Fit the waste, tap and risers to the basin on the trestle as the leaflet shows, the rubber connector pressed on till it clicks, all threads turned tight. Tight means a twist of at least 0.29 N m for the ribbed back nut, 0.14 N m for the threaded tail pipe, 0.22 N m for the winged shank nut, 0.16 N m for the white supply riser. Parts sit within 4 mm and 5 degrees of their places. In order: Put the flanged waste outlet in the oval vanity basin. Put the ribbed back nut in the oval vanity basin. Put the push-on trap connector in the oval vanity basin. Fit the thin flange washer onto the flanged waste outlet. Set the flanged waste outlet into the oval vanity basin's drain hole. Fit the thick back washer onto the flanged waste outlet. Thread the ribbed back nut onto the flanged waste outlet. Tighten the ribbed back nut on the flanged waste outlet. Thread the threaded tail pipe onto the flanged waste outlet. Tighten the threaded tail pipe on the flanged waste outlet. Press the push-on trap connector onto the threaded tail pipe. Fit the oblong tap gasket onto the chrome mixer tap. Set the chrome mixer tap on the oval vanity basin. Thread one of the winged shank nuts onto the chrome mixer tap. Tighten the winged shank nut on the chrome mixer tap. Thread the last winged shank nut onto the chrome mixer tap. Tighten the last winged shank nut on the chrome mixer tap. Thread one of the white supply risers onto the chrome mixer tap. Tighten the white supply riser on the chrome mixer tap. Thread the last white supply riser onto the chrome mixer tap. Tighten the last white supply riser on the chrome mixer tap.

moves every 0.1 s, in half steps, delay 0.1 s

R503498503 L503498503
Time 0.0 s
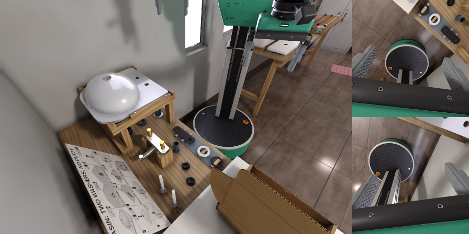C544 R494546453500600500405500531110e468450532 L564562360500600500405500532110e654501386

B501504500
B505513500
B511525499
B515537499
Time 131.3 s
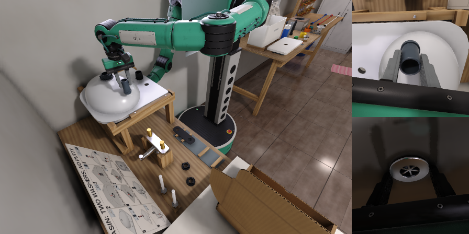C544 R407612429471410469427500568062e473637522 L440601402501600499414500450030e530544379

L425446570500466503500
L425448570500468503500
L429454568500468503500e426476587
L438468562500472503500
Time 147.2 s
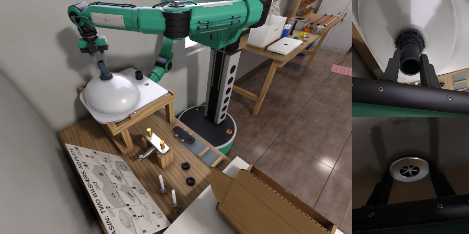C544 R407612429471410469427500568062e473637522 L408592430500600500597500523030e500542411

L506496500500610500500
L506496500500610500500
L506496500500604500500e496500507
L504496501500564500500
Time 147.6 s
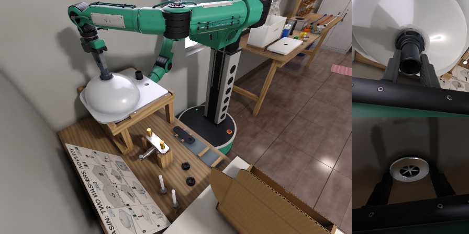C544 R407612429471410469427500568062e473637522 L408592430500600500581500442030e500543411

hold
hold
L504496501500502500500
hold
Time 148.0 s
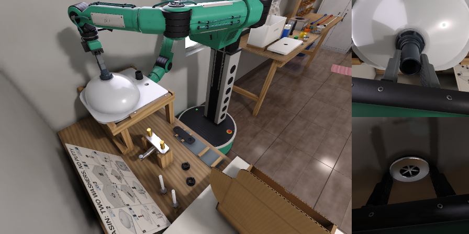C544 R407612429471410469427500568062e473637522 L408592430500600500553500415030e500542411

hold
L504496501500452500510
L504498501500406500500
L504498501500394500500e496500507
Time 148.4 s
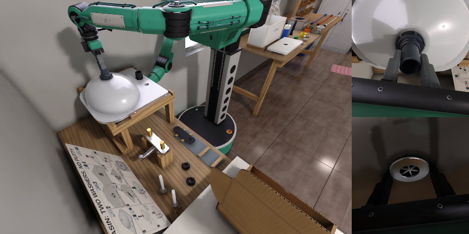C544 R407612429471410469427500568062e473637522 L408592430500600500564500424033e500542411

L504498501500394500500
L504496501499394501500
L504498501500394500500e496502507
L504496501500392500500
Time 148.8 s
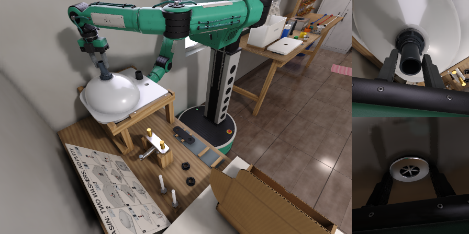C544 R407612429471410469427500568062e473637522 L408592430500600500600500495040e500543411

L506496500500392500500
L506498503500392500500e497500506
L504498501500392500500
L504496501500394500500
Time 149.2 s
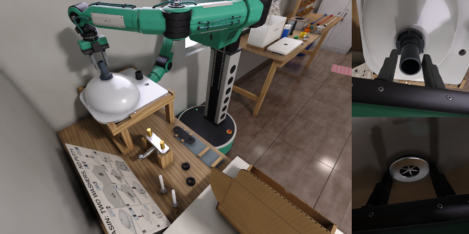C544 R407612429471410469427500568062e473637522 L408592430500600500571500571040e500542411

L504498501500394500500e495498509
L504496501500394500500
L504496501500392500500
L506498500500392500500
